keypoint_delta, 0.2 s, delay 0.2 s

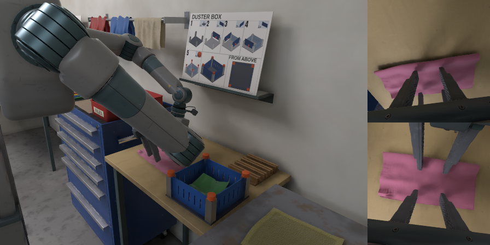R -127 548 1034, 23 96 17, 61 0 -80, 54. L -65 549 1080, -23 96 -18, 60 0 -80, 52. Base. Camera 1428, 0 36 93, 100 -1 0

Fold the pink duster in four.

R500515500500499500500499500 L500514500500501500500501500 B500500500
